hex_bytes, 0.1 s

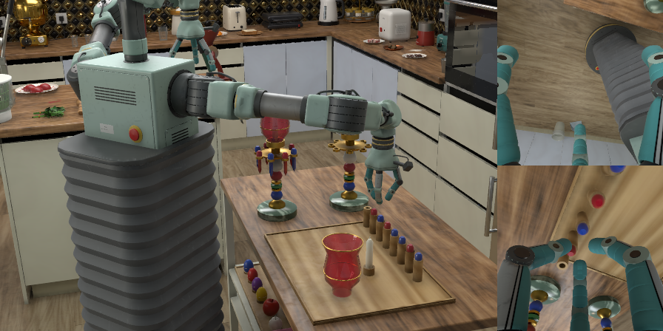R 348 743 1735, 0 100 0, -99 0 -15, 24, tips 0 -20 146, 17 10 147, -17 10 147. L -201 434 2173, 0 100 0, 83 0 -55, 142, tips 0 82 147, 71 -41 147, -71 -41 147. Base. Camera 883, -1 34 94, 100 4 0

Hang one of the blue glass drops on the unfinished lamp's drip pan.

80A7FF8958008067E3D50800800800800800800800800800800800800800800800000800800800800800800800800800800800800
